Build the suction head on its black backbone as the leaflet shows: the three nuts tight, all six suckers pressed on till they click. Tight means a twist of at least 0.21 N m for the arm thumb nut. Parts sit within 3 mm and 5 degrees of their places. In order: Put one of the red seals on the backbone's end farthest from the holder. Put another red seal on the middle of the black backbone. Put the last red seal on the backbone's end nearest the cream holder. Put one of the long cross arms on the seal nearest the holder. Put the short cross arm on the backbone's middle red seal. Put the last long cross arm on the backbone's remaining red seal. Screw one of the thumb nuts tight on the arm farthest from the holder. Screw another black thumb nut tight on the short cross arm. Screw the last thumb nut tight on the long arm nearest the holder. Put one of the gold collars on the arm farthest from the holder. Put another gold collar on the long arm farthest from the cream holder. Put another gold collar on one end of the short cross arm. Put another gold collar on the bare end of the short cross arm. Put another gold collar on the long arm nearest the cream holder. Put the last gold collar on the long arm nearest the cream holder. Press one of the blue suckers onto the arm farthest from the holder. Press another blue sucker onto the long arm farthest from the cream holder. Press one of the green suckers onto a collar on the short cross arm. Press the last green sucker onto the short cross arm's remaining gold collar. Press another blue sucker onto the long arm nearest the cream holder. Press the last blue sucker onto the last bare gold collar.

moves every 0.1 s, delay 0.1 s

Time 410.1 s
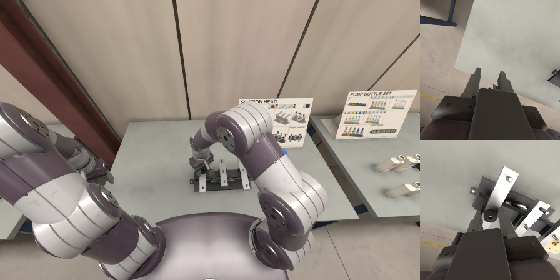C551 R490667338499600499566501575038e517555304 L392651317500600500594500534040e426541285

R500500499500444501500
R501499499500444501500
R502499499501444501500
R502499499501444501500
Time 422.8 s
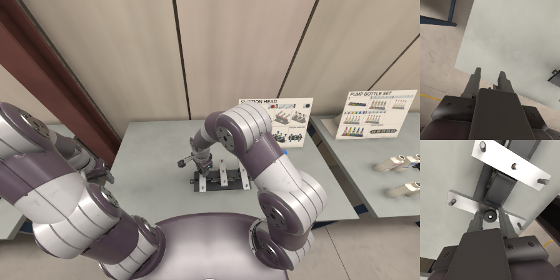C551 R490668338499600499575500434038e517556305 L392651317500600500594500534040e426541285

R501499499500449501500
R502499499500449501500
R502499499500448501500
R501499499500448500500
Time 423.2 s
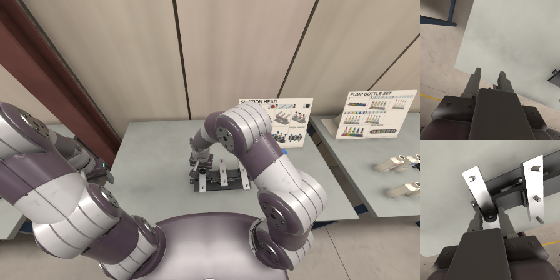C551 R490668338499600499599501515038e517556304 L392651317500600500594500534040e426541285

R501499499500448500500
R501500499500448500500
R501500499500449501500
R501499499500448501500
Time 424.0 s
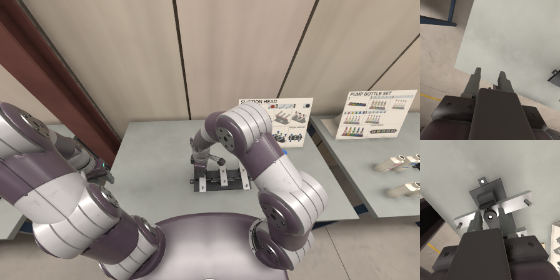C551 R490668338499600499496501600038e517556304 L392651317500600500594500534040e426541285

R501500499500470500500
hold
hold
R501499499501500501478
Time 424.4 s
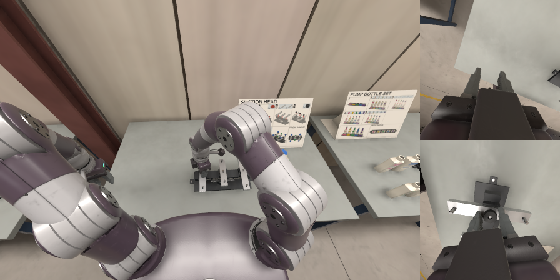C551 R490668338500600499461501592038e517556304 L392651317500600500594500534040e426541285

hold
R501499499500500500500
hold
hold
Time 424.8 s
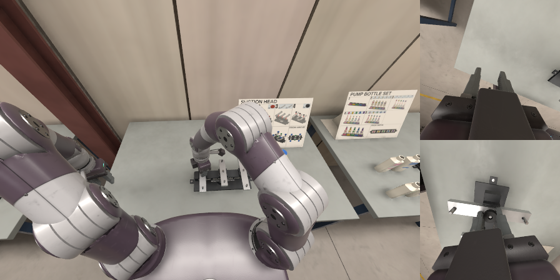C551 R490668338499600500461500592028e517556304 L392651317500600500594500534040e426541285

hold
R501499499500522500500
R501499499500544500500
R501499499500552499500
R501499499499552499500
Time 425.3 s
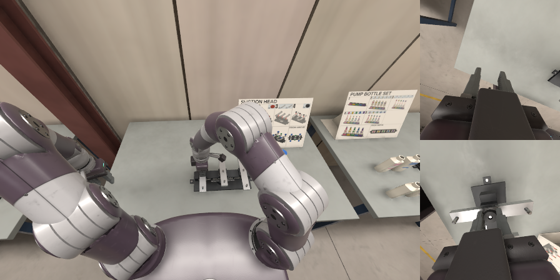C551 R490668338500600500520500598028e517556304 L392651317500600500594500534040e426541285

R501499499499552500500
R501499499500552500500
R501499499500553500500
R501499499500553500500
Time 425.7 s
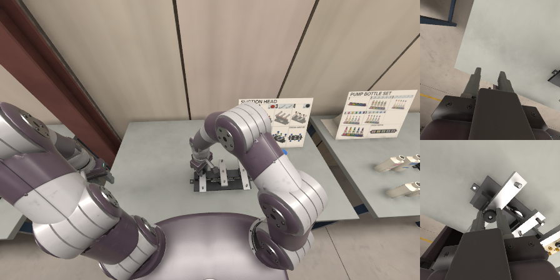C551 R490668338499600500578501563028e517556304 L392651317500600500594500534040e426541285

R501499499500552500500
R501499499500550500500
R501499499500541500500
R501499499500530500500
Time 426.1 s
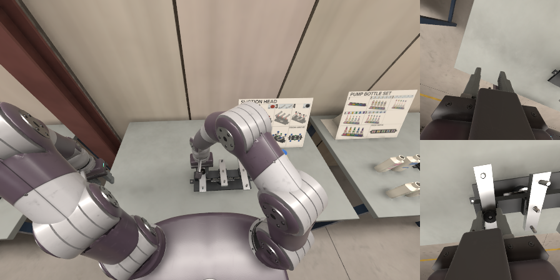C551 R490668338499600500600501496028e517556304 L392651317500600500594500534040e426541285

R501499499500525500500
R501499499500524499500
R501499499499523499500
R501499499499523500500
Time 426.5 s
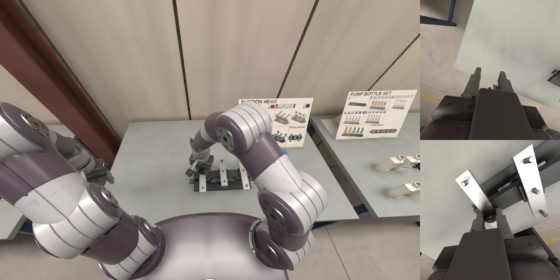C551 R490668338499600499592501461028e517556305 L392651317500600500594500534040e426541285

R501499499500524500500
R501499499500524500500
R501499499500524499500
R501499499500524499500
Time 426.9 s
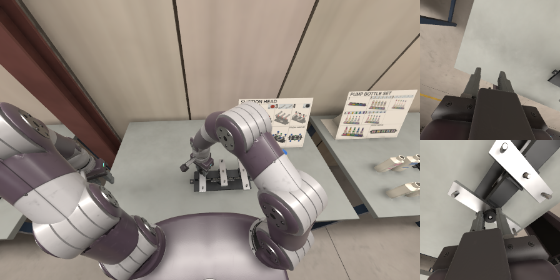C551 R490668338499600499572500431028e517556305 L392651317500600500594500534040e426541285

R501499499500524500500
R501499499500524500500
R501499499500524500500
R501499499500524500500
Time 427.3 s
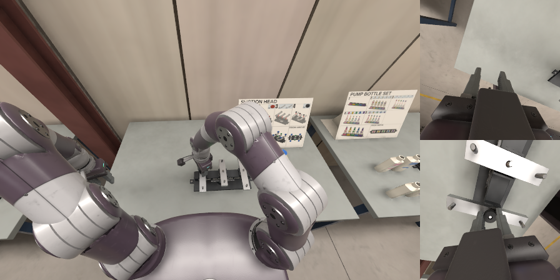C551 R490668338499600499545500411028e517556305 L392651317500600500594500534040e426541285

R501499499500525500500
R501499499500524500500
R501499499500495500500
hold
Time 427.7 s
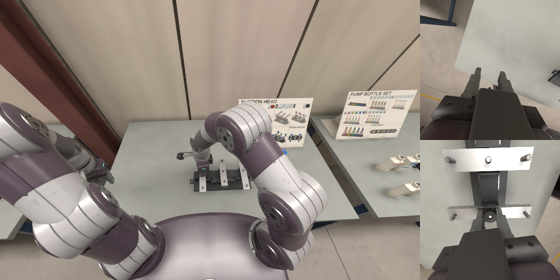C551 R490668338499600499527500404029e517556304 L392651317500600500594500534040e426541285

hold
hold
hold
R501499499500512500500
R501499499500525500500
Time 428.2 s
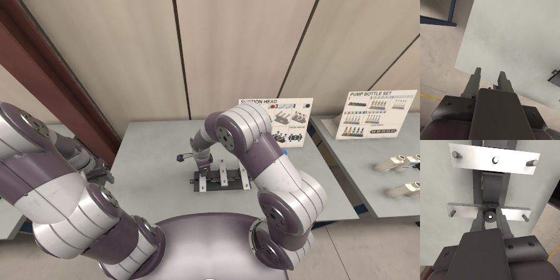C551 R490668338499600499530500405028e517556304 L392651317500600500594500534040e426541285

R501499499500530500500
R502499499500526500500
R502499499500515500500
R501499499500506500500
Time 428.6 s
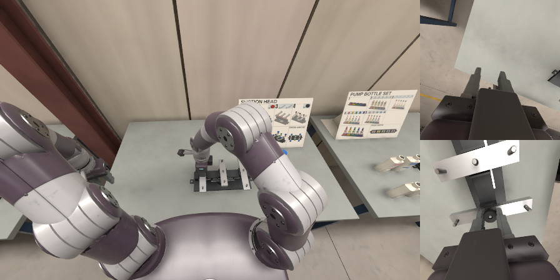C551 R490668338499600500494500400029e517556304 L392651317500600500594500534040e426541285

hold
hold
hold
hold
R501499499500500500514
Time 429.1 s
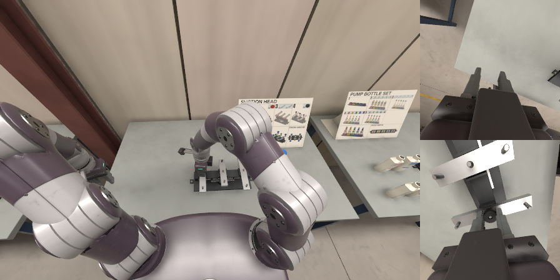C551 R490668338499600500492500400029e517556304 L392651317500600500594500534040e426541285

R501499499500500500510
hold
hold
R501496499
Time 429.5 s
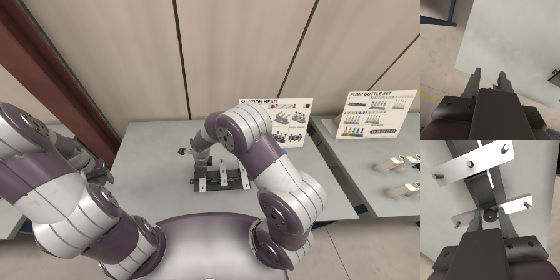C551 R490668338499600500492499400039e517556304 L392651317500600500594500534040e426541285

R501490499
R506484499500496500500
R514481500500489500500
R525484501500479500500
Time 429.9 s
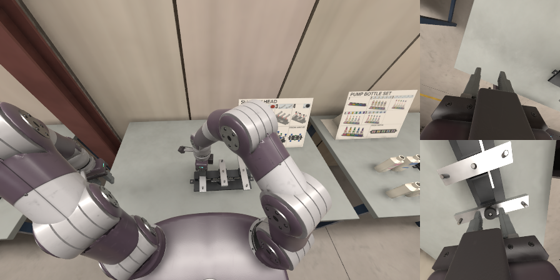C551 R493662338499600500499500400039e521552302 L392651317500600500594500534040e426541285

R536493502500469500500
R543500503500463500500
R545502503500460499500
R545502502500460499500
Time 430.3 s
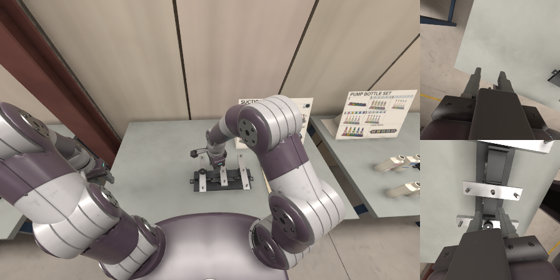C551 R509661339499600500549500413039e529549301 L392651317500600500594500534040e426541285

R545502502500460499500
R546502502500460499500
R546502502500460500500
R545502503500461500500
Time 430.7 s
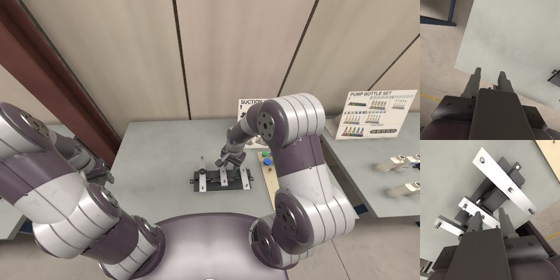C551 R531662341499600500593501462039e538548302 L392651317500600500594500534040e426541285

R545502503501461499500
R545503502501460499500
R544505502500460499500
R544507502500461499500
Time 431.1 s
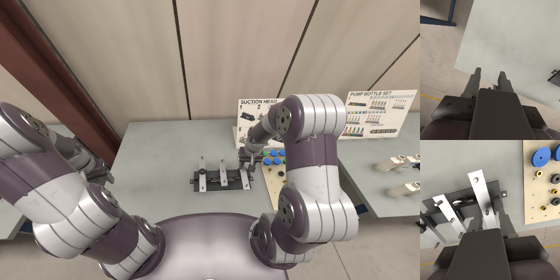C551 R547663343499600500599501513039e548549304 L392651317500600500594500534040e426541285

R545510502500461499500
R546513503500460499500
R546516502500460499500
R545517503501460499500
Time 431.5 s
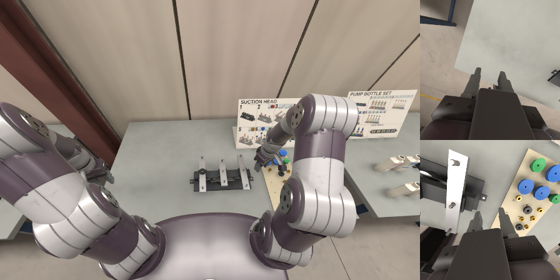C551 R566669344499600499575501566039e558553308 L392651317500600500594500534040e426541285

R545517503501460499500
R545517502501461499500
R545518502501461499500
R543518503501461499500
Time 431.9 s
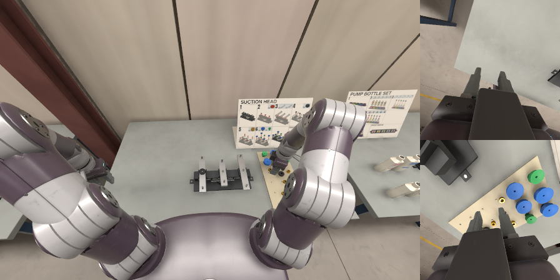C551 R585677346499600500526500597039e570561312 L392651317500600500594500534040e426541285

R540519503500463499500
R530518501500472499500
R516515500
R505510499501497499500
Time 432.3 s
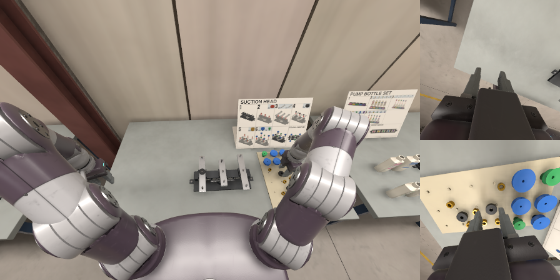C551 R597684347499600499487501599039e578568315 L392650317500600500594500534040e425541285

R501504499
hold
hold
hold
R500500499
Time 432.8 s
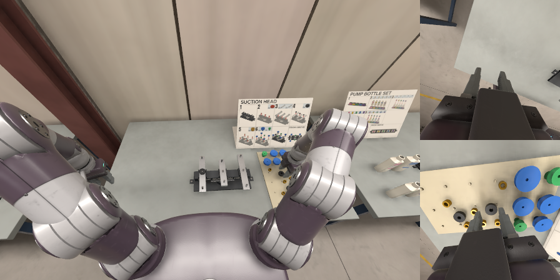C551 R598685347500600500486500599039e579569316 L392651317500600500594500534040e426541285

hold
R499500499
hold
hold
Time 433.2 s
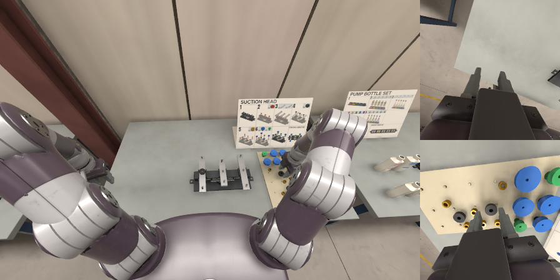C551 R597686347500600500486500599039e579569316 L392651317500600500594500534040e426541285

hold
R499504501
R498509502
R498512501
R499511499
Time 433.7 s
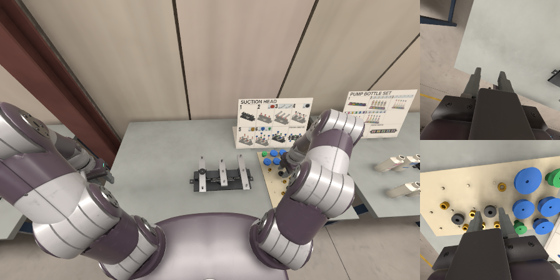C551 R597689348500600500487500599039e579572318 L392651317500600500594500534040e426541285

R500507499
hold
hold
R500499499500500500482
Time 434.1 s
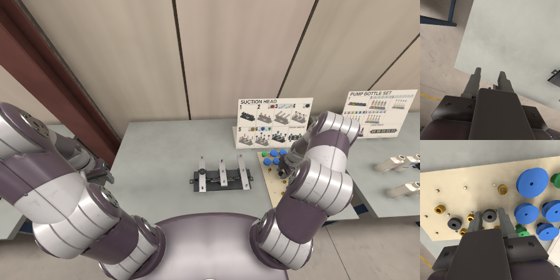C551 R597691348500600500486500599039e580574318 L392650317500600500594500534040e426541285

R500499499
hold
hold
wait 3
R500492499
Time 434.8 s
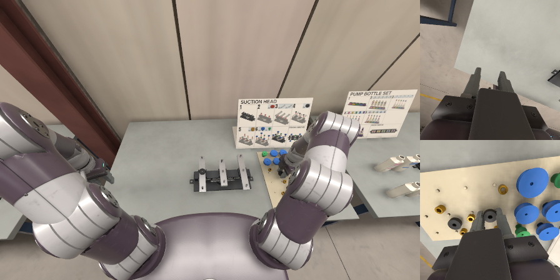C551 R597691348500600500486500599029e580574318 L392651317500600500594500534040e426541285

R498485499500499500500
R489478498500494500500
R477473497500489500500
R465472496500483500500
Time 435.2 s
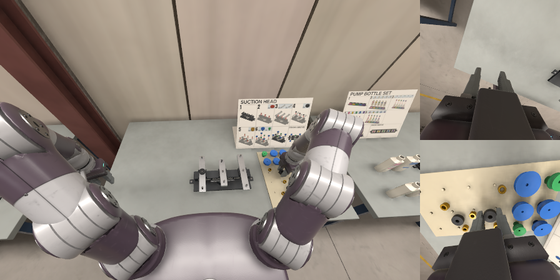C551 R593684347500600500481500598029e574566315 L392650317500600500594501534040e425541285

R455475495500477501500
R451476494500475501500
R451476494500475501500
R451476494499475501500
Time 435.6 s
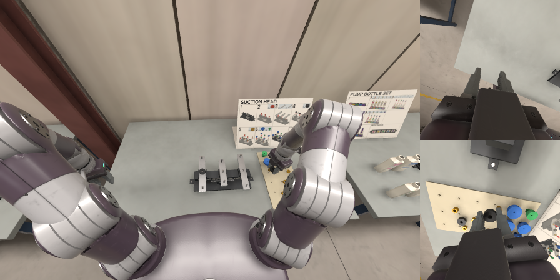C551 R575674345501600501450500587029e561556310 L392651317500600500594500534040e426541285

R451477494499475501500
R450479494500475501500
R449481494500475502500
R448485494499474502500
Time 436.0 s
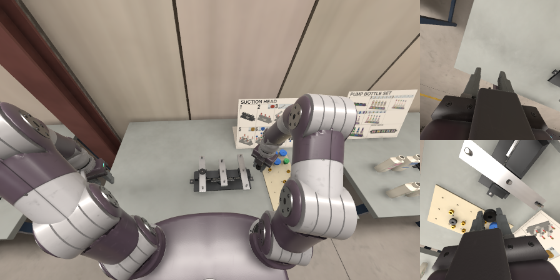C551 R554664343502600501422501563029e549549303 L392651317500600500594500534040e426541285

R447489494499473501500
R447492494500472501500
R447494494499472502500
R450496494499474502500
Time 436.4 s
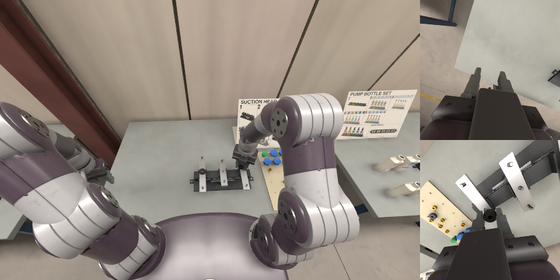C551 R528660340502600500402501522029e538547300 L392651317500600500594500534040e426541285

R456498495500478502500
R471503496500486501500
R487506498500493501500
R497505499
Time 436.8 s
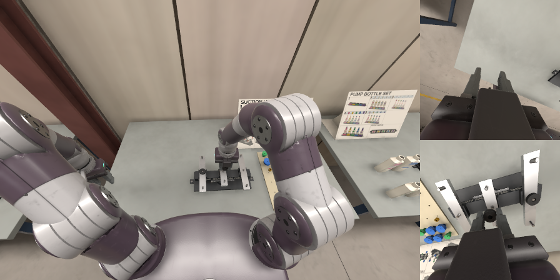C551 R515660339501600500400501500029e532548300 L392651317500600500594500534040e426541285

hold
hold
hold
hold
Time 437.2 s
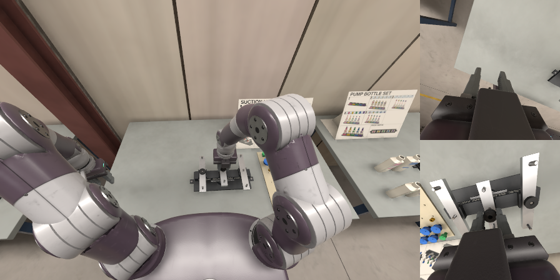C551 R515661339500600500400500499029e532548301 L392651317500600500594500534040e426541285

hold
hold
R501499500
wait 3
R502500499
R502502499
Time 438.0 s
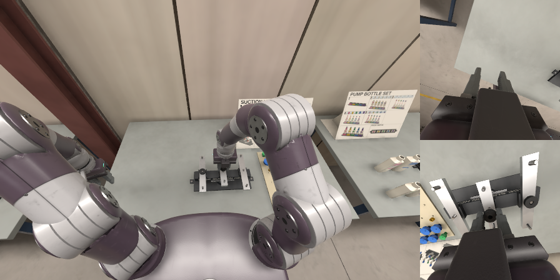C551 R515661339500600500400500499029e532548301 L392651317500600500594500534040e426541285

R502504500500500501500
R502505501
R501505500
R501504499
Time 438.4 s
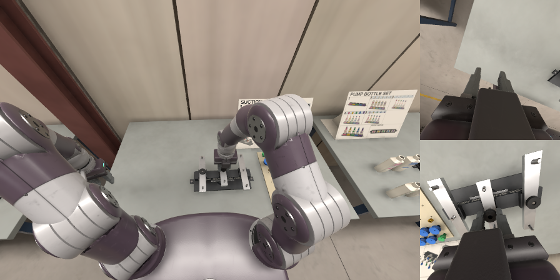C551 R515664339500600500400500499029e531550302 L392651317500600500594500534040e426541285

R501504499
R501505499
R501505499
R501504499
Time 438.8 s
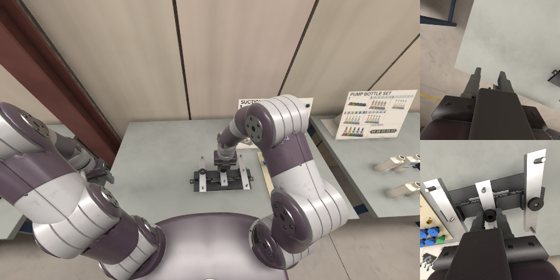C551 R515666339500600500400500499029e531551304 L392651317500600500594500534040e426541285

R501503499
hold
R501499499
hold
hold
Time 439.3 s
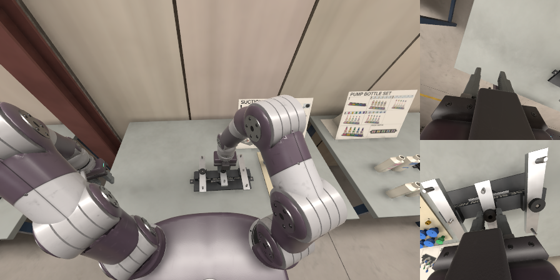C551 R515667339500600500400500499029e531551304 L392651317500600500594500534040e426541285

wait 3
R501499499499523500500
R501499499499545500500
R501499499500554500500
R501499499500554500500
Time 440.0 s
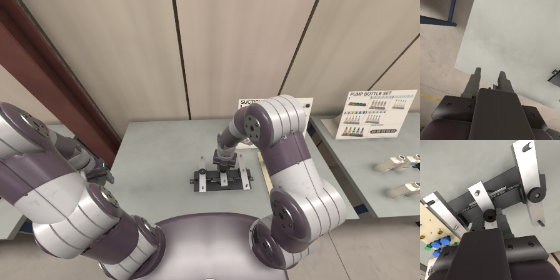C551 R515667339499600499409500541029e531551304 L392651317500600500594500534040e426541285

R501499499500554499500
R501499499500554499500
R501499499500555500500
R501499499499555500500
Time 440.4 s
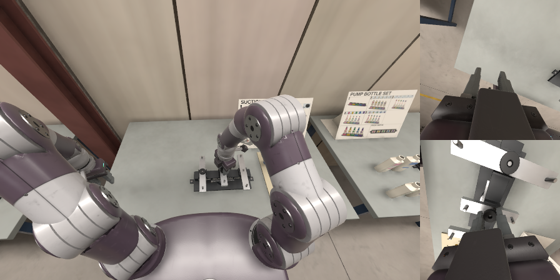C551 R515667339499600500477500597029e531551304 L392651317500600500594500534040e426541285

R501499499499554499500
R501499499499554499500
R501499499499554500500
R501499499500555500500
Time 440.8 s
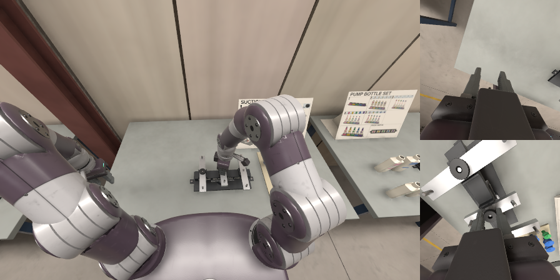C551 R515667339500600500555500584029e531551305 L392651317500600500594500534040e426541285

R501499500500555500500
R501499500500554500500
R501499500500554500500
R501499500500554500500
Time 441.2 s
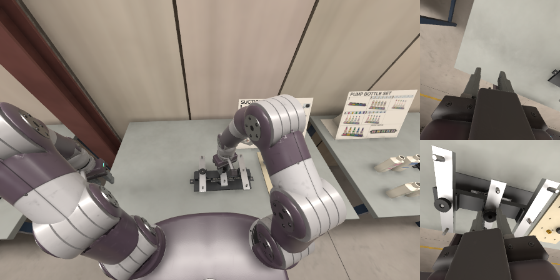C551 R515667339499600500596501527029e531551305 L392651317500600500594500534040e426541285

R501499500500554500500
R501499500499554499500
R501499500499555499500
R502499500500555499500
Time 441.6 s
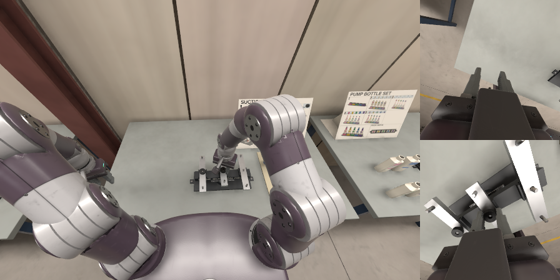C551 R515667339499600499586500449029e531551305 L392651317500600500594500534040e426541285

R502499500500554499500
R502499500500554499500
R502499500500554499500
R502499499500554499500
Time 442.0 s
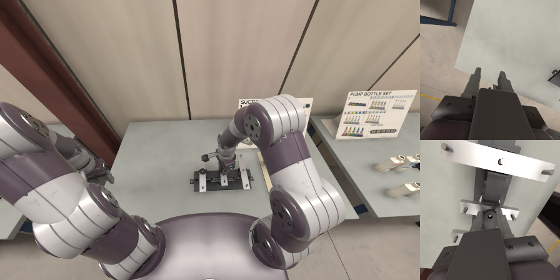C551 R515667339499600500522500402029e531551305 L392651317500600500594500534040e426541285

R502499499500555499500
R502499499499555499500
R502499499499554499500
R502499499500550499514
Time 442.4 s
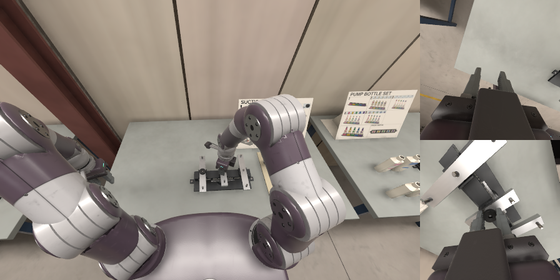C551 R515667339499600500443499418029e531551305 L392651317500600500594500534040e426541285

R502499499500532500509
hold
hold
R500500499500496500500
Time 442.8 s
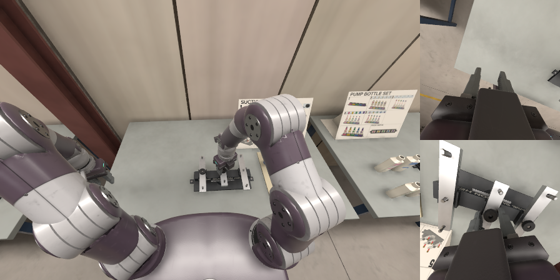C551 R515667339499600500417499445038e531551305 L392651317500600500594500534040e426541285

R500500499500477500500
R501499499500456500500
R501499499500446500500
R501499499500444501500
